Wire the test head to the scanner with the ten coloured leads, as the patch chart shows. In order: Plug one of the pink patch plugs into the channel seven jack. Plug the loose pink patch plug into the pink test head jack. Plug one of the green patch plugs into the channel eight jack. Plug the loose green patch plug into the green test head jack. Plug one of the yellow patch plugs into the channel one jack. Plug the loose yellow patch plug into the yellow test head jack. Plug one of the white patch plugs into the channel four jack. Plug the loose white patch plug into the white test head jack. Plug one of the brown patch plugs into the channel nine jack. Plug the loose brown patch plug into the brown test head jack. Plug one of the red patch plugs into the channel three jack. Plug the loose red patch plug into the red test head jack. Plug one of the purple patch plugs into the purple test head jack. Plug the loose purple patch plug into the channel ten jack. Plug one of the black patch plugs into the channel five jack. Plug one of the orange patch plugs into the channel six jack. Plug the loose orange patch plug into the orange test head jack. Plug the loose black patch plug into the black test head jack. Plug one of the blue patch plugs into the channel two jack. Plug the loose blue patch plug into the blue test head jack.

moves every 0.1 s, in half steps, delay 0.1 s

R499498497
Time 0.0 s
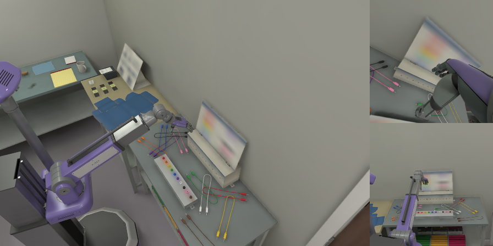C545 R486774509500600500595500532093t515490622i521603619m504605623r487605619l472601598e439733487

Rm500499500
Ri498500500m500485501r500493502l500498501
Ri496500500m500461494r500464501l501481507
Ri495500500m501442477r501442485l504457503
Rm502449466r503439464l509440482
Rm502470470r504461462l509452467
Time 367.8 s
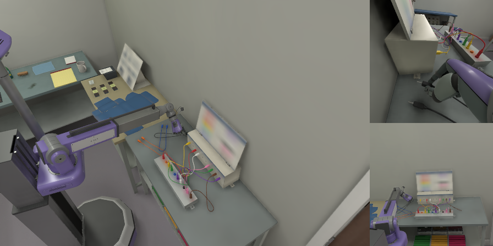C545 R490837563550586511507508401000t516539621i516561622m507532571r492528564l483531556e441788569

R437442433509472505500
R439470414508472507500t502512495i502489497
R463486396505474507500t501512495
R496494387505476507500t501515494i502486496
R525496385504478505500t502517493i503483495
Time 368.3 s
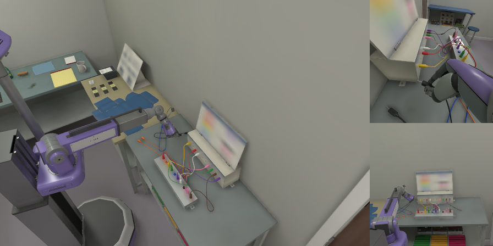C545 R478824545542587527528516405000t517539622i516561622m507533570r492528564l483531556e426775543

R544494389503480502500t501515494i502485496
R556494391503480499500t501511496i502488497
R561494394501482498500t501513495i501485496
R565494396500486496500t502517493i503483495
R567496400500490496500t502520491i503480493
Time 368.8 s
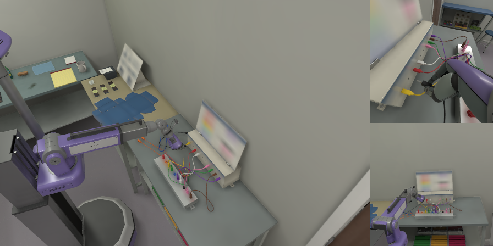C545 R488824518534587537545520413000t517539622i516560622m507533570r492528564l483531556e433773513

R569500401499492495500t503523489i504478492
R565512420t503525487i505476490
R558528448499498497500
R544536479
R528530495498500499500t503524488
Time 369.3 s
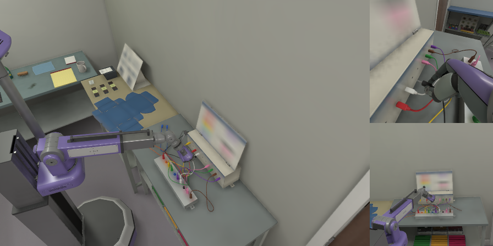C545 R505826498534586539551518416000t517539622i516560622m507533570r492528564l483531556e447776494

R512518503t502520491i504478493
R502506504t501512495i502487496
R499500502t500509497i501490498
hold
Rt500512496
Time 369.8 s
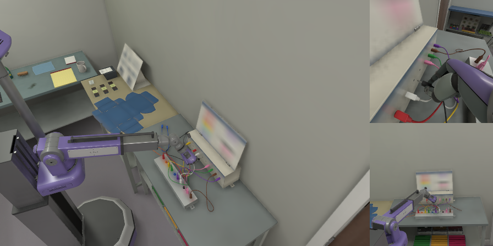C545 R509831497534586538551517416000t517538622i516560622m507533570r492528564l483531556e451780495

R499498497500498500500
R503498499499492502500
R509498501499486502500
R510496503499488502500
R510496503
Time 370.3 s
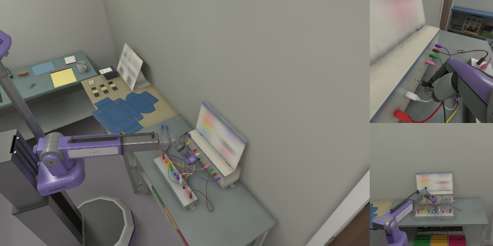C545 R510831498531587539555517418000t516537623i516560622m507533570r492528564l483531556e452780494

R507498504
R507498504
R509498505
R509498505
R509498505t502513494i502490497
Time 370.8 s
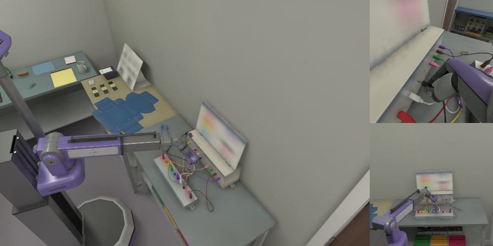C545 R512831499530587540557517419000t516538622i516560622m507533570r492528564l483531556e454780494

R498498499t503517493i502486496
Rt504517493i502485495
Rt504517493i503482494
hold
hold
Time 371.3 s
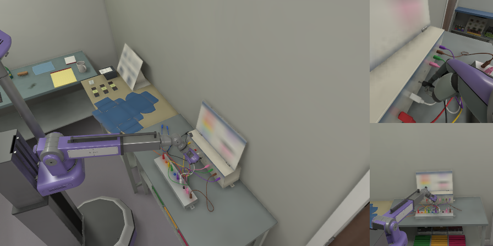C545 R512831499530587540557517419000t516539622i516561622m507533570r492528564l483531556e454780494

hold
R501500503500502500500t503522490i504477492
R502500504500506500500t505532483i506467485m500500501l501500502
R505500507499510502500t506537478i508462480l501500501
R507500508499512502500t507538476i508460478
R509500512499514502500m500500499
